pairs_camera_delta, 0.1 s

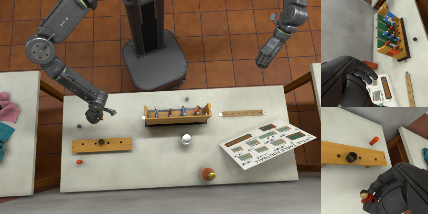R -304 51 1185, 8 1 100, -67 74 5, 9, tips 13 27 104, 19 48 106, 4 49 105, -11 44 102, -23 44 92. L 445 -203 1020, 21 46 86, 78 -61 13, 50, tips 13 -8 105, 18 -71 105, 3 -71 105, -11 -71 102, -23 -73 92. Base. Camera 1946, 0 -21 -98

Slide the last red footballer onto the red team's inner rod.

R: position x=+39 y=+3 z=-23 rotation rx=+0.5 ry=-1.7 rz=-12.4 grip=-9 thumb thumb_x=+1 thumb_y=+19 thumb_z=-7 index index_x=-2 index_y=-13 index_z=-5 middle middle_x=+0 middle_y=-6 middle_z=-3 ring ring_x=+0 ring_y=-1 ring_z=+0 little little_x=+0 little_y=+0 little_z=+0 | L: position x=+0 y=+0 z=+0 rotation rx=-0.1 ry=+0.0 rz=+0.0 grip=+1 thumb thumb_x=+0 thumb_y=+1 thumb_z=+0 index index_x=+0 index_y=+0 index_z=+0 middle middle_x=+1 middle_y=+0 middle_z=+0 little little_x=+0 little_y=+0 little_z=+0 | base forward=+0 left=+0 turn_left=+0.0
